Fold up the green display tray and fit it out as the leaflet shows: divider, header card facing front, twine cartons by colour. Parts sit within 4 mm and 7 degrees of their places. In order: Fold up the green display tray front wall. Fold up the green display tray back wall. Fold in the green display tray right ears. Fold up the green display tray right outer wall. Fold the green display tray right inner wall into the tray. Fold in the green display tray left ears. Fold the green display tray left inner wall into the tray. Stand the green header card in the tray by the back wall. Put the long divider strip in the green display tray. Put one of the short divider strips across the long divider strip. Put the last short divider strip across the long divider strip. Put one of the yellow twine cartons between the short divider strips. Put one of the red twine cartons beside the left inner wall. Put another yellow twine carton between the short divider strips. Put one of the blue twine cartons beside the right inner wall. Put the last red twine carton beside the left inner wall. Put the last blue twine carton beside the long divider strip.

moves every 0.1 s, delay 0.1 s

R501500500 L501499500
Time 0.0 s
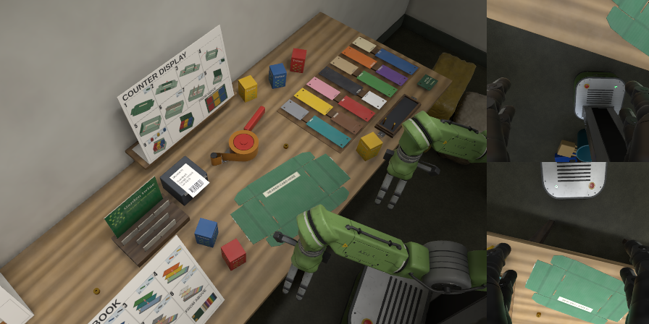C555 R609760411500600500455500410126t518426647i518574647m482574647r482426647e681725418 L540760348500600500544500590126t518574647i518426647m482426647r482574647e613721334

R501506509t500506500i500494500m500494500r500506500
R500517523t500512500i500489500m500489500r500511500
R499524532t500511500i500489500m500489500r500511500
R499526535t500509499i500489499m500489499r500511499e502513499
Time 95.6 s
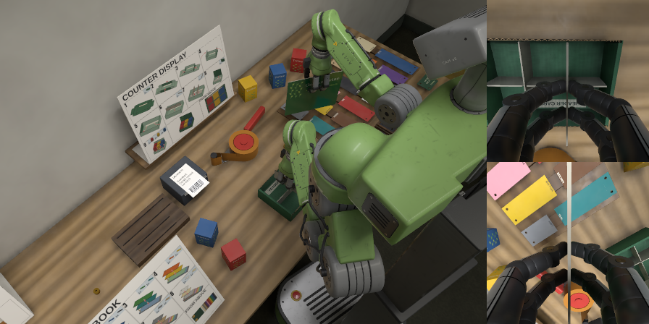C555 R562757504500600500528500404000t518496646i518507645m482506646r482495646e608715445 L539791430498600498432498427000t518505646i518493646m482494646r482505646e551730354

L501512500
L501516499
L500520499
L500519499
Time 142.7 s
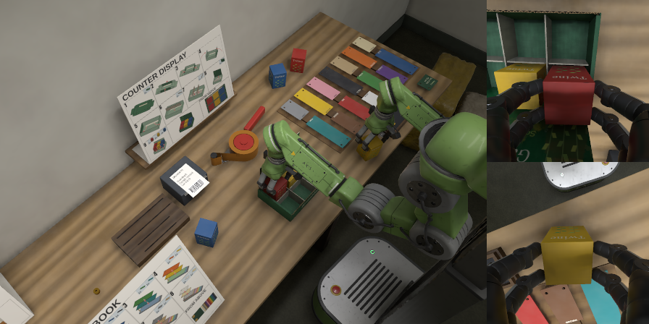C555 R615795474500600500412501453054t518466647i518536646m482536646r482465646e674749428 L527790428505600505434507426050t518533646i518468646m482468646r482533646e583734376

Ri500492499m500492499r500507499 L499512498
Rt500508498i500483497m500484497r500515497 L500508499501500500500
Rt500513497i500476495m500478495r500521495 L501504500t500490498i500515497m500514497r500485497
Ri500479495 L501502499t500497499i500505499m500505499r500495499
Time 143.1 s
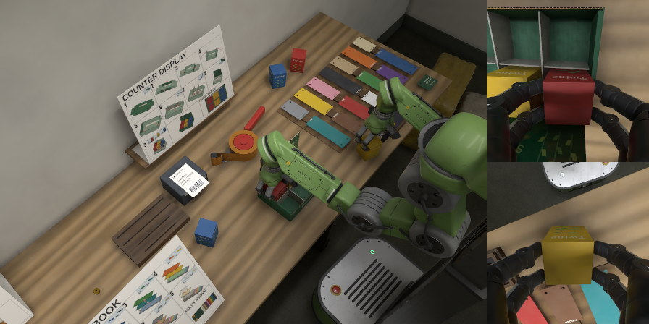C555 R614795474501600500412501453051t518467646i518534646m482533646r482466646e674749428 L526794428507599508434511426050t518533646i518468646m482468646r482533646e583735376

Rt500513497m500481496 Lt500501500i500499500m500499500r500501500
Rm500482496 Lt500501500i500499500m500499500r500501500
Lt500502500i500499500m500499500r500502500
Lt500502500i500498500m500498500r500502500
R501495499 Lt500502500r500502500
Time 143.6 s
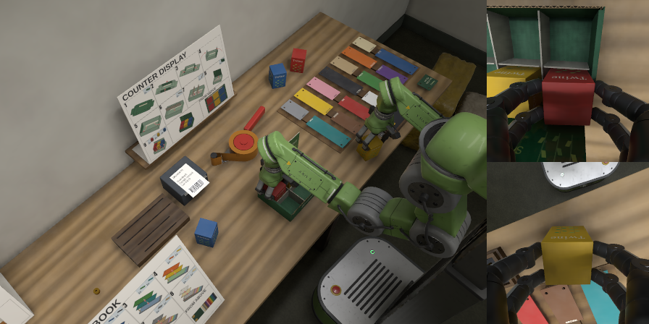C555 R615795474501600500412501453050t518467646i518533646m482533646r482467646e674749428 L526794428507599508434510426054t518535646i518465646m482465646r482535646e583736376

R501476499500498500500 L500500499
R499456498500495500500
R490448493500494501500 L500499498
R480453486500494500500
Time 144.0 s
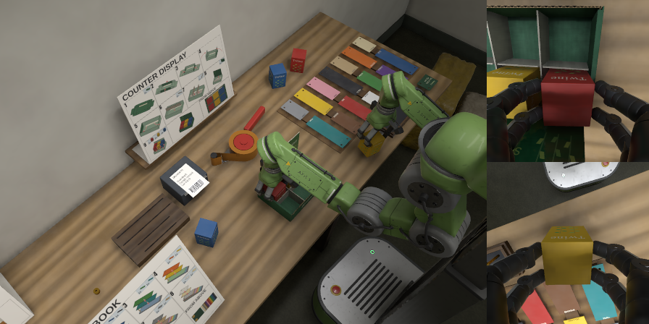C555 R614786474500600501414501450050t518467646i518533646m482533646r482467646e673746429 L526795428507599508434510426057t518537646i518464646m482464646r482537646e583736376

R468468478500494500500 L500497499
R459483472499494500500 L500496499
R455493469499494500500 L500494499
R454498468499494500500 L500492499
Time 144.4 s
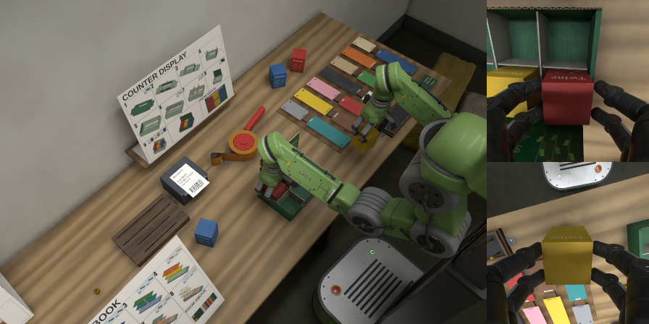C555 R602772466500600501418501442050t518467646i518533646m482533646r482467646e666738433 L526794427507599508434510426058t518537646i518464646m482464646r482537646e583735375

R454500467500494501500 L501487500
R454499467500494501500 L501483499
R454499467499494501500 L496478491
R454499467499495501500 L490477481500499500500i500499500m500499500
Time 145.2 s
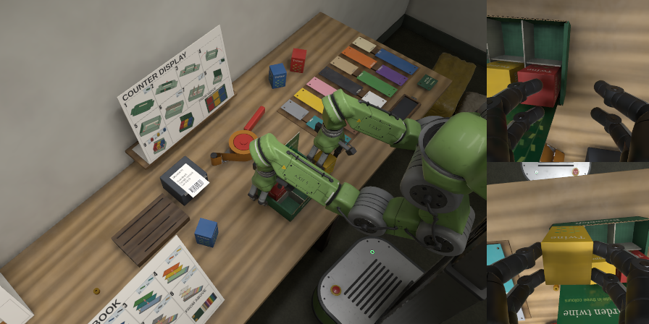C555 R563772439501600501429501429050t518467646i518533646m482533646r482467646e634736434 L519785416506600507439509421059t518538646i518463646m482463646r482537646e582732373

R473498481 L462502471496487502500
R491498493 L457496480496488502500
Re508482500 L454491485497488503500
R503499501499500502500 L454491486497488503500
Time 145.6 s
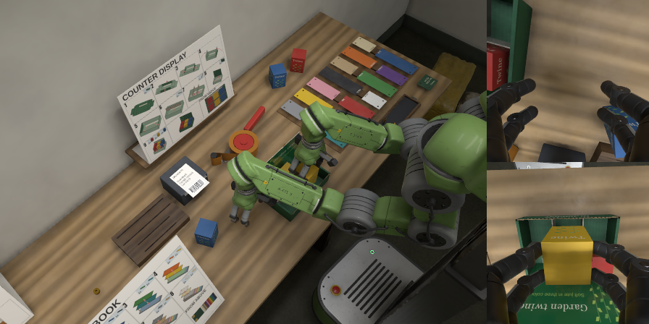C555 R550772431501600501433501426050t518467646i518533646m482533646r482467646e623734431 L500786402504600503455505411075t518545646i518455646m482455646r482546646e569730374

L454493484497488503500
L454496482497489503500
L455497481499493503500
L460497483
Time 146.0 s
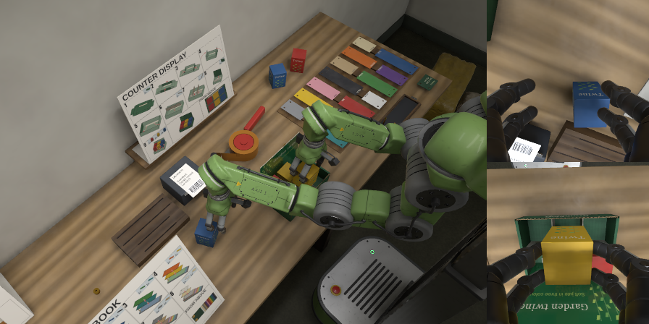C555 R551772431500600500433500426050t518467646i518533646m482533646r482467646e624735431 L483784396501600500469501405075t518546646i518455646m482455646r482546646e557726375

L476497490
hold
hold
Re503478500
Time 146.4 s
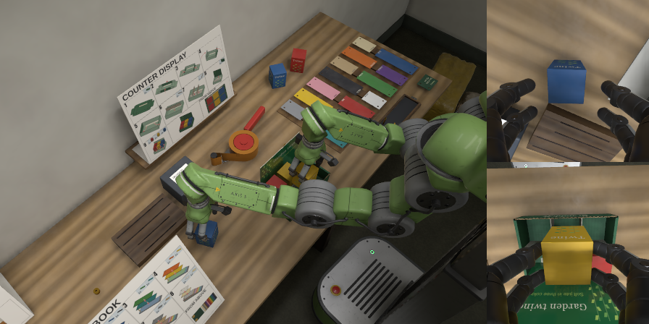C555 R550772431500600500433500426050t518467646i518533646m482533646r482467646e624735431 L471784391500600500471500404075t518546646i518455646m482455646r482546646e548723375

Re503478499
Re503478499
R500499500
R500499501
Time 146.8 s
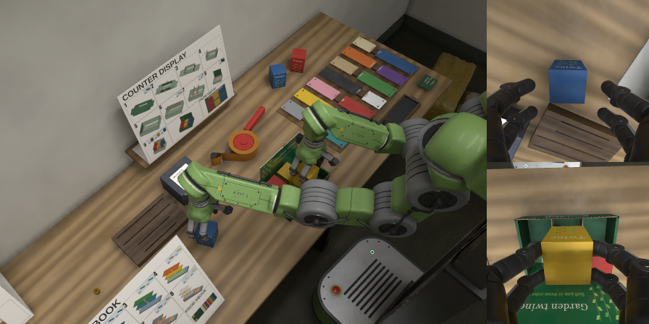C555 R551772431500600500433500426050t518467646i518533646m482533646r482467646e624735431 L472784391499600500471500404075t518546646i518455646m482455646r482546646e548723375

Re503478500
hold
hold
R504519500 L502512501499500500500t500498500i500502500m500503500r500497500
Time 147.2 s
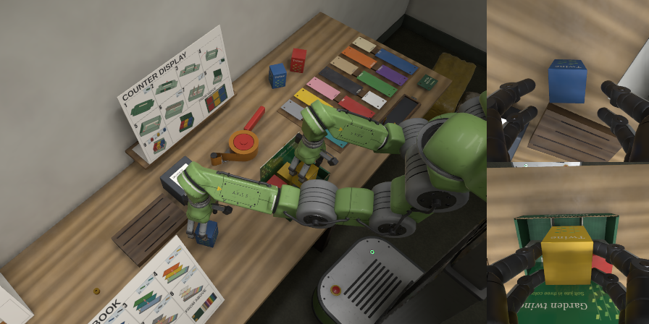C555 R550772431500600500433500426050t518467646i518533646m482533646r482467646e624735431 L472784391499600500471500404075t518546646i518455646m482455646r482546646e548723375

R505537499500499499500 L502524501t500494500i500508500m500509500r500491500
R504537499 L502527501t500497500i500503500m500503500r500497500
R501526500 L501520500500499500500t500496500i500506500m500506500r500494500
R502522500500500501500 L502512500t500491499i500512499m500512499r500488499
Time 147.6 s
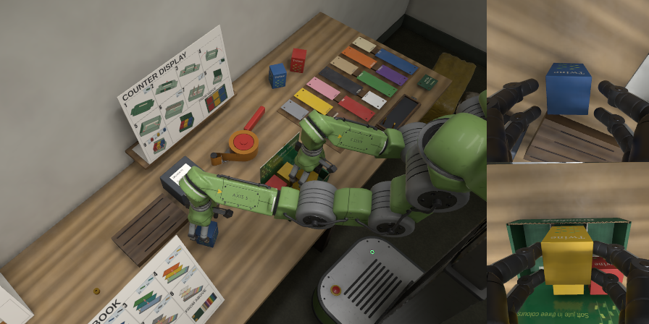C555 R551783431501600500434501425050t518467646i518533646m482533646r482467646e626740431 L472792392500600499471499404066t518542646i518459646m482460646r482540646e548726375

R502520500 Lt500495500i500505500m500505500r500495500
R502516500 Lt500492501i500505501m500505501r500496501
R502512500 Lt500500501i500502501
R502508500 Lt500494500i500510499m500510499r500490499
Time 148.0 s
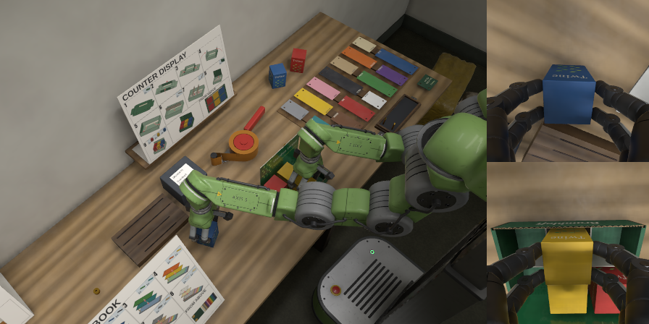C555 R551792431501600500434501425050t518467646i518533646m482533646r482467646e627743431 L472795392500600499472499404055t518536646i518465646m482465646r482535646e548727375

R501505500t500510498i500485497m500487498r500515498 Lt500489497i500518496m500518496r500482496
Rt500503499i500495499m500495499r500505499 Lt500486496i500521494m500521494r500478494
Rt500499500i500501500m500501500r500499500 Lm500520495r500479495
Rt500499500i500501500m500501500r500499500
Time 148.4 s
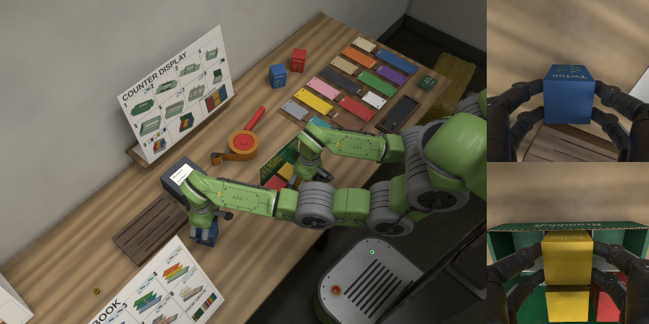C555 R551795431500600500434501425052t518466646i518534646m482534646r482465646e628743431 L472795392500600499472499404050t518534646i518468646m482467646r482533646e547727375

Rt500498500i500502500m500502500r500499500 Li500519495
Rt500498500i500502500m500502500r500498500
Rt500494500i500506500m500506500r500495500
Rt500493500i500508500m500508500r500492500
Ri500506500r500494500
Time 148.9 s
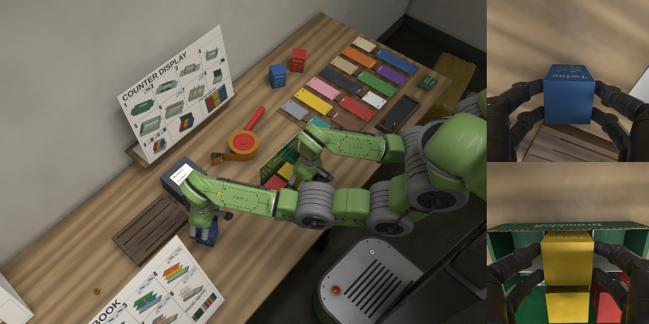C555 R551795431501600500434501425061t518461646i518538646m482538647r482462646e628743431 L472795392500600499472499404050t518534646i518468646m482468646r482533646e548727375

Rm500504500
L502495499500501500500
L502476500500504500500
L503456501500507500500
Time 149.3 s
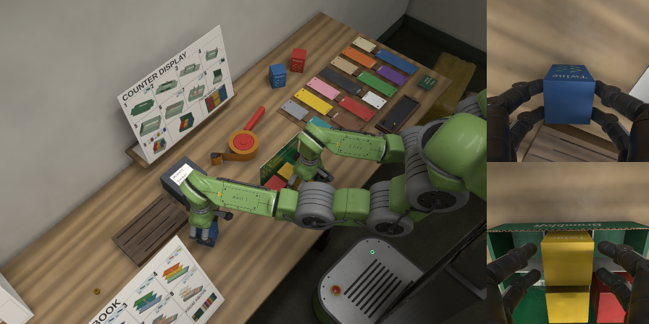C555 R551795431500600500434501425069t518457646i518542646m482543647r482457646e628743431 L472795391500600499472499404050t518534646i518468646m482468646r482533646e548727375

L509447503500509500500
L517449506500510500500
R502497500 L528457510500509500500
R502494500 L538466514500509499500
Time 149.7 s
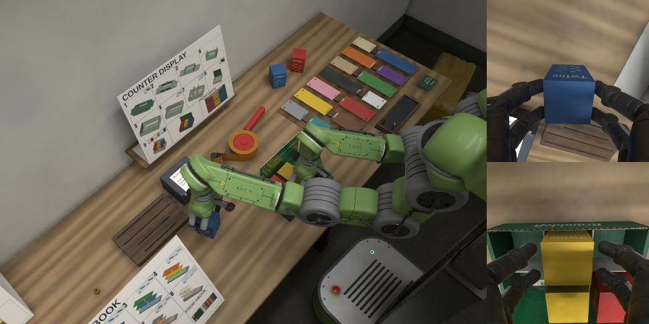C555 R551795431501600500434501425069t518457646i518542646m482543647r482457646e628743431 L475776393499600499460499408050t518534646i518468646m482468646r482533646e551721375

R501487500 L545475517500509498500
R503479500 L548480519500509498500
R511470506 L549484522500510499500
R522468512e505498502 L549487524500510499500e531501500
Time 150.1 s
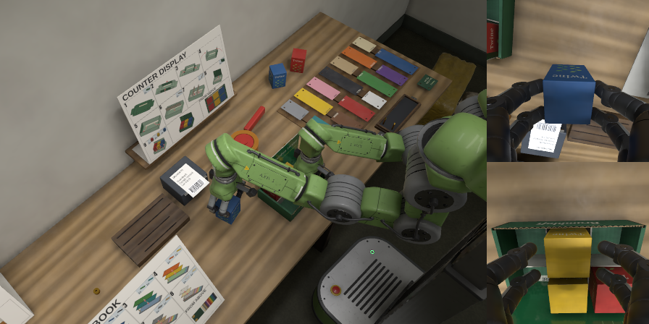C555 R551790431500600500434500425069t518457646i518542646m482543647r482457646e627742431 L492764400499600500449499414050t518534646i518468646m482468646r482533646e564719376

R535478519e506501503 L549492527500509498500e526508501
R545491524e512505504 L547497530500509498500e522509502
R550499528 L543503534500508499500
R551500528 L541507536500506499500
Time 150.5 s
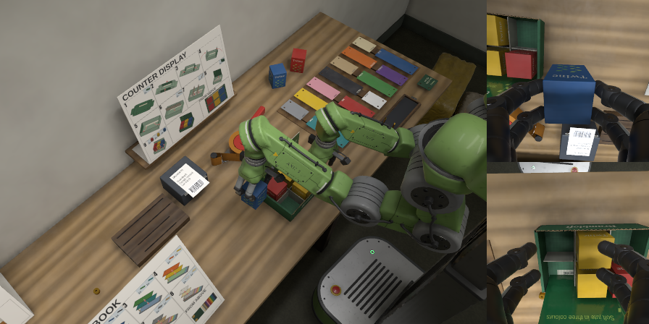C555 R567781440500600500434500425069t518457646i518542646m482543647r482457646e641746434 L514761412499600500437499423050t518534646i518468646m482468646r482533646e579722376

R551500528 L540509537
R550500528 L539510537
R550500528 L539511537
R549500527501500499500 L538511537
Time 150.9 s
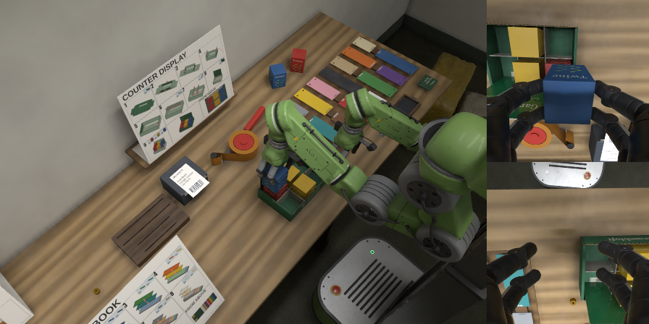C555 R585780450499600500434499425069t518457646i518542646m482543647r482457646e655746435 L528764426499600499434499425050t518534646i518468646m482468646r482533646e583723377

R549500527 L538510537
R547500526 L538510538
R531500516 L538510538e504505514
L535509535
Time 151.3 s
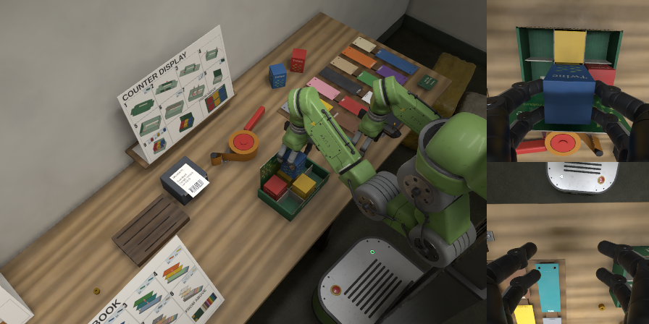C555 R605780462499600500434499425069t518457646i518542646m482543647r482457646e670746431 L543769442499600499434499425050t518534646i518468646m482468646r482533646e586724381

L522506521
L508502507
R500500499
hold
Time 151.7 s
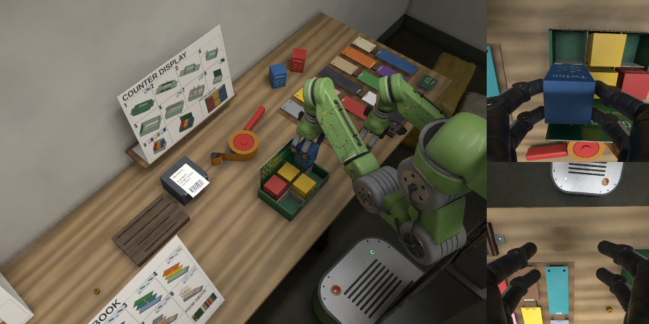C555 R607780463500600500434500425069t518457646i518542646m482543647r482457646e672745431 L553772452499600499434499425050t518534646i518468646m482468646r482533646e587725385

hold
hold
L494512505
L489524509
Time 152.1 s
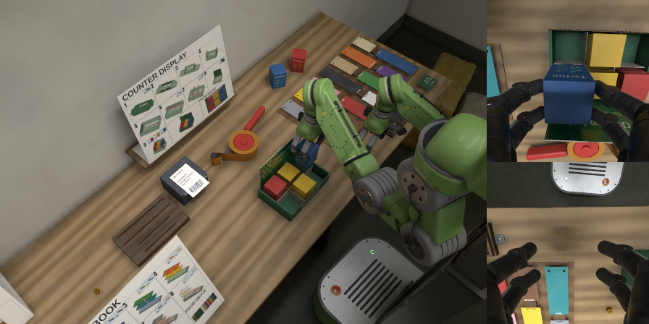C555 R608780463500600500434500425069t518457646i518542646m482543647r482457646e672745431 L553772452500600500434500425050t518534646i518468646m482468646r482533646e587726386

L491525507
L497519502501500501500
L501517499500500502500
R502499498 L503518499498500503500
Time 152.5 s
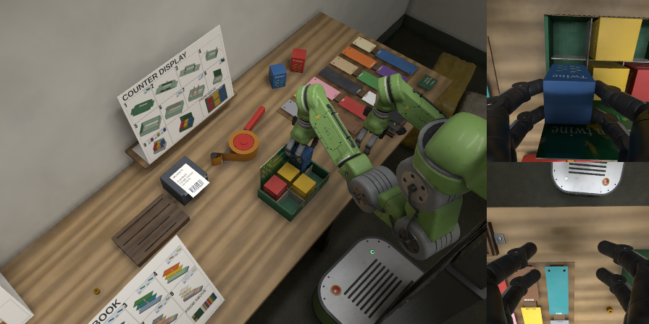C555 R607780463500600500434500425069t518457646i518542646m482543647r482457646e672745431 L550783455500600499434499425050t518534646i518468646m482468646r482533646e586730387

L505519502496500505500
L506519504494500506500
L505516503495500505500
L502512501497500503500
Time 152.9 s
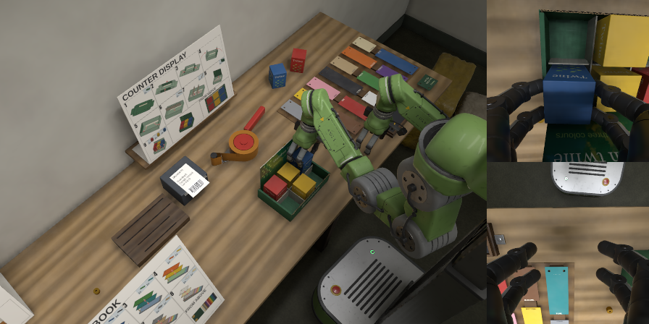C555 R608780463500600501434500425069t518457646i518542646m482543647r482457646e672745431 L551790455494600493434491425050t518534646i518468646m482468646r482533646e587732389

L501508499
L501505499t500491499i500514498m500515497r500485497
Lt500497499i500505499m500505499r500495499
Lt500501500i500499500m500499500r500501500
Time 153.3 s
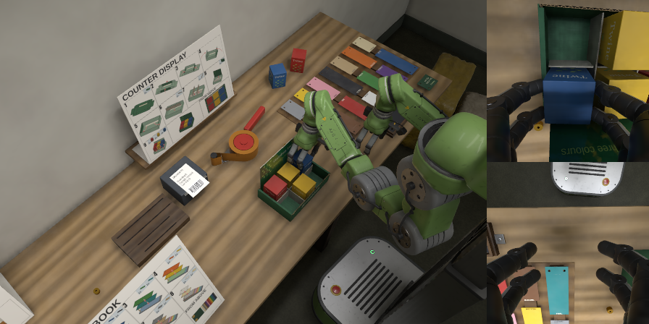C555 R608780463500600500434500425069t518457646i518542646m482543647r482457646e672745430 L551794456491599490435487426050t518534646i518468646m482467646r482533646e587733391

Lt500501500i500499500m500499500r500501500
Lt500501500i500498500m500498500r500501500
Lt500502500i500498500m500498500r500502500
hold
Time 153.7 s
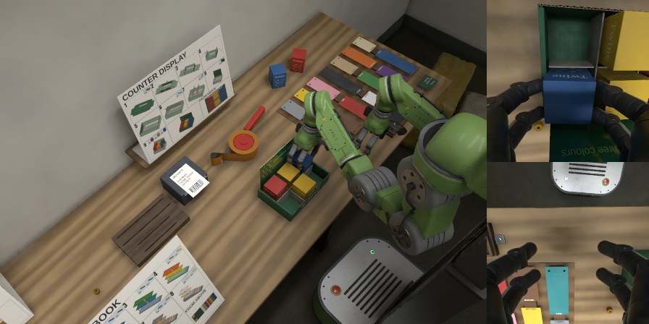C555 R608780463500600500434500425069t518457646i518542646m482543647r482457646e672745431 L551794456491599491434487426055t518536646i518465646m482465646r482536646e587733390

L501500500
L502500500
Lt500499500
L501499500
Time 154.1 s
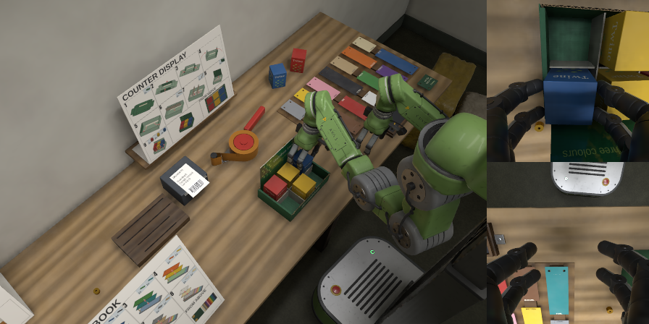C555 R608780463500600500434500425069t518457646i518542646m482543647r482457646e672745431 L552794456491599491434487426057t518538646i518464646m482464646r482537646e587733391

L501497500
L501495500
L501493500
L501492499
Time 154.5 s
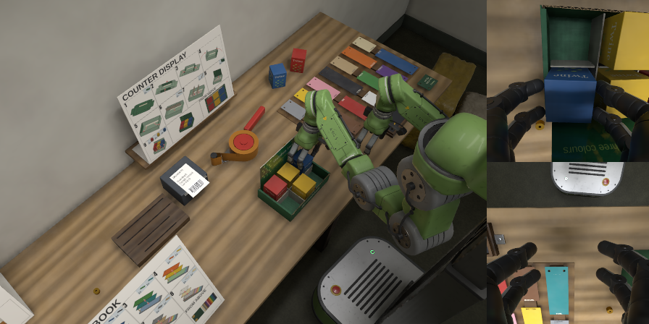C555 R608780463500600500434500425069t518457646i518542646m482543647r482457646e672745431 L552793456491599491434487426057t518537646i518464646m482464646r482537646e587733391

L500488499
L500482498
L500469496i500499500m500499500
L500457494i500498500
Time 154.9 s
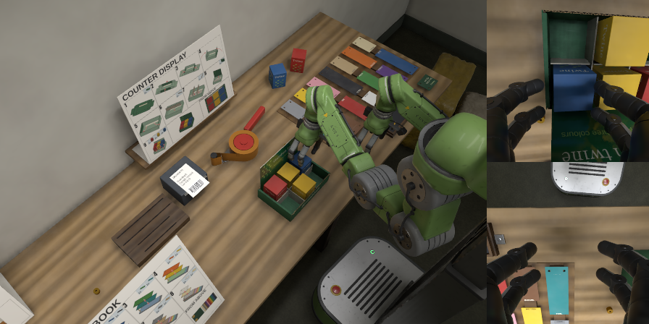C555 R608780463500600500434500425069t518457646i518542646m482543647r482457646e672745431 L552787456491599491434487426056t518537646i518464646m482464646r482537646e587731391

L498451489500498500500t500501500
L494452485500496500500t500503500i500496500m500497500r500502500
L481461490501491500500t500508500i500491500m500491500r500508500
L467472499502487499500t500508500m500491500r500509500
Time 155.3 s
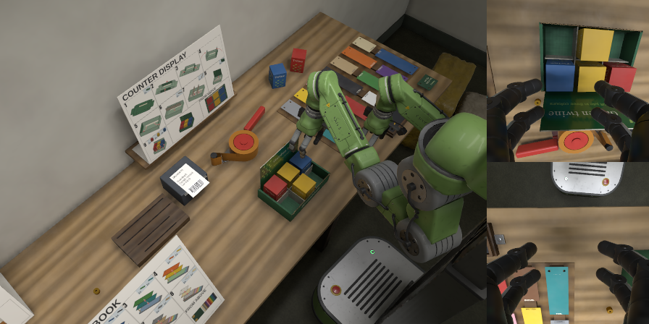C555 R608780463500600500434500425069t518457646i518542646m482543647r482457646e672745431 L548766451491599492439488421063t518540646i518460646m482461646r482539646e586720388

L457484508502485499500
L452492513502484500500r500503500
L451498514502484500500e470494524
L451500512503484500500e469495522
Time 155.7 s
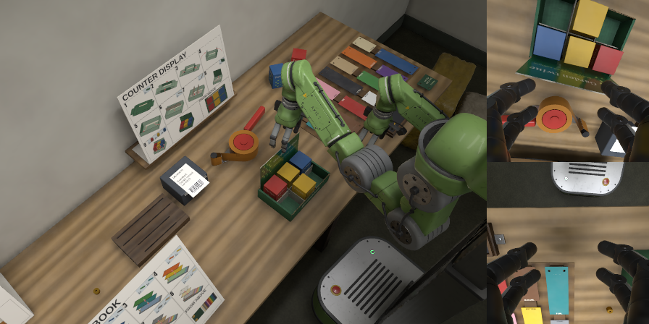C555 R608780463500600500434500425069t518457646i518542646m482543647r482457646e672745431 L532762455494600493456491411075t518545646i518455646m482455646r482546646e578716395

Re500499500 L451503508504484500500e469497518
L452507504504483500500
L453514497503484500500
L454519493503484501500
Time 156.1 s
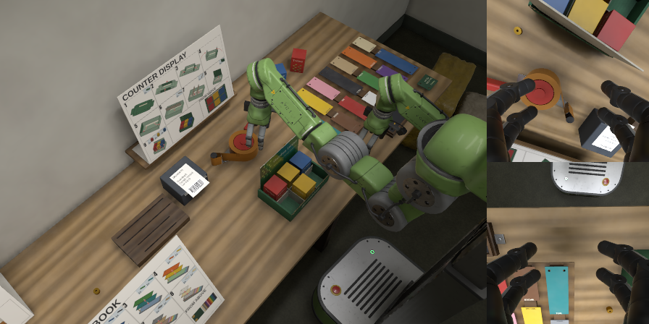C555 R608780463500600500434500425069t518457646i518542646m482543647r482457646e672745430 L511764459498600496479495402075t518545646i518455646m482454646r482546646e564713403

L457524488503484501500
L459527485503484500500
L460528483503484500500
L463526484502485500500
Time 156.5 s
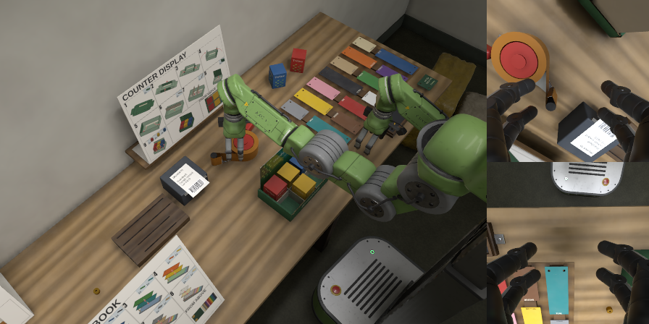C555 R608780463500600500434500425069t518457646i518542646m482543647r482457646e672745430 L490776453500600498505498400075t518545646i518455646m482454646r482546646e550713404

L478517489502490501500
L493506496
hold
hold
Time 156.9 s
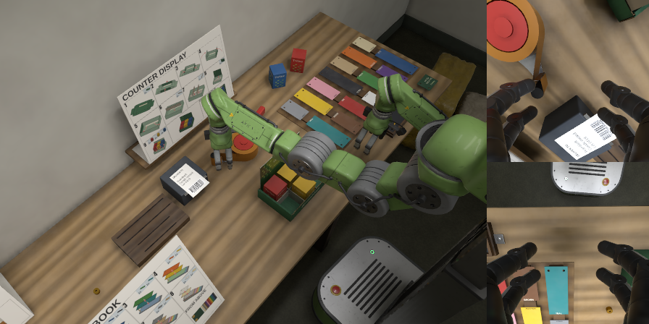C555 R607780463500600500434501425069t518457646i518542646m482543647r482457646e672745430 L484781450500600500514500401075t518545646i518455646m482454646r482546646e546713403

hold
L501499500500500500500
B500496498
B500487494
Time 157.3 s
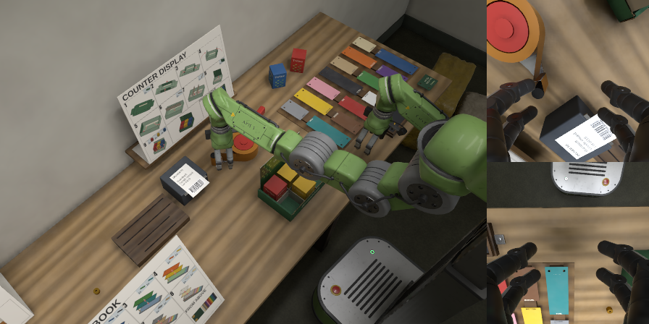C555 R608780463500600500434500425069t518457646i518542646m482543647r482457646e672745430 L484780450500600500514500401075t518545646i518455646m482454646r482546646e546714403

B501474488
B501462482
L506497504 B502451477
B502444474
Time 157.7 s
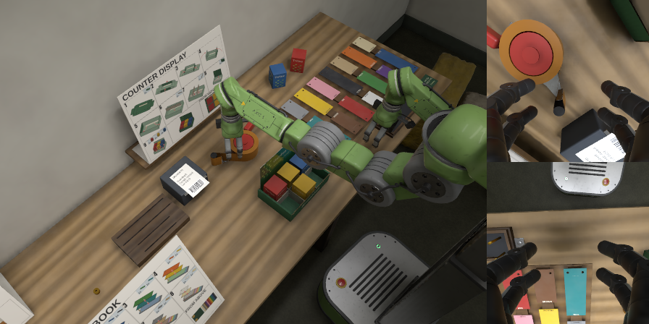C555 R622780475500600501430501429069t518457646i518542646m482543647r482457646e685745439 L498781468500600500509500400075t518545646i518455646m482454646r482546646e558713419

B502441473
B501442473
B501447475
B501455478
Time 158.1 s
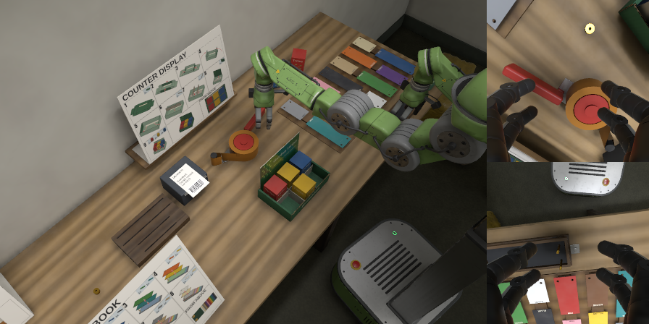C555 R645781493500600500425500434069t518457646i518542646m482543647r482457646e702745450 L521780494500600500502500400075t518545646i518455646m482454646r482546646e574713437

B501465483
B500478489
B501490495
B506494496
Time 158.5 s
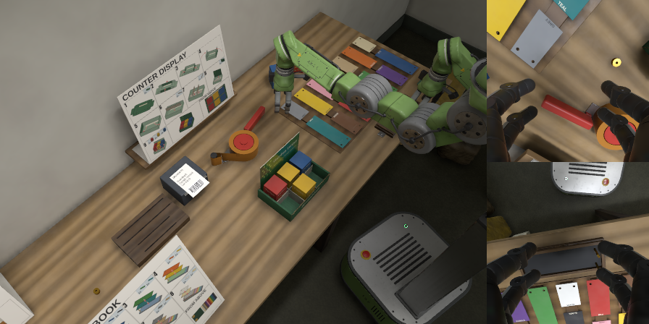C555 R660781502500600500422500437069t518457646i518542646m482543647r482457646e716745458 L536780509499600500497500400075t518545646i518455646m482454646r482546646e588714452

B516488491
B526478485
B535470479
B542463474
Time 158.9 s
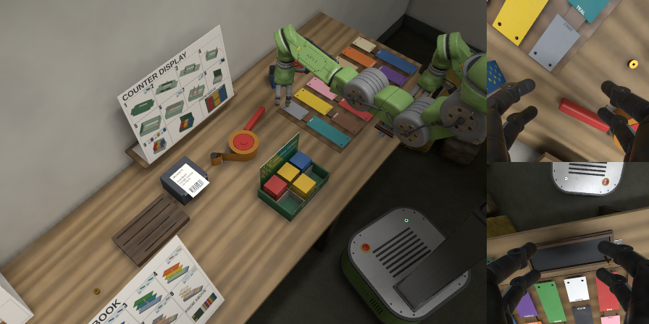C555 R661780510501600501420501439069t518457646i518542646m482543647r482457646e718745465 L538780521501600501494501400075t518545646i518455646m482454646r482546646e590713462

B546458470
B548456470
B547458470
B544461472
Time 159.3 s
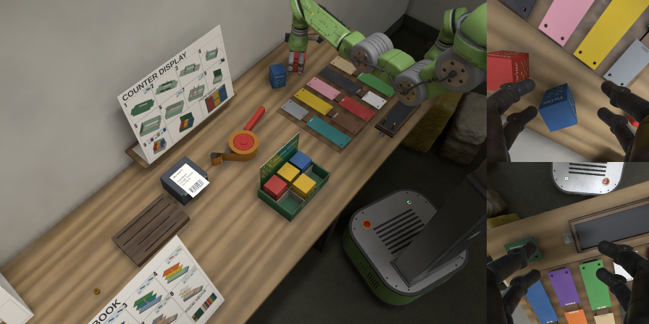C555 R675781540500600500416500447069t518457646i518542646m482543647r482457646e727745487 L553781562500600500486500401075t518545646i518455646m482454646r482546646e598713495

B539466475
B532472480
B523480486
B513489492
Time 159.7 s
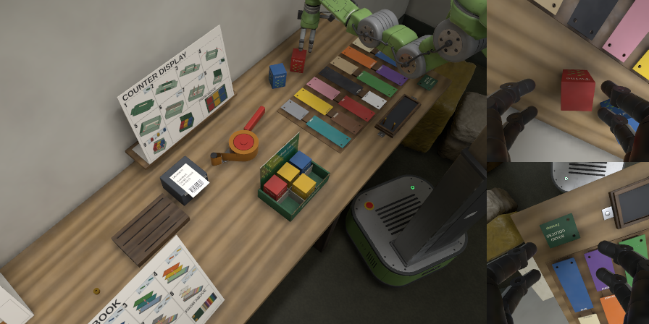C555 R687781560500600500412500452069t518457646i518542646m482543647r482457646e735745505 L566781590500600500479500402075t518545646i518455646m482454646r482546646e607714522

hold
hold
hold
hold
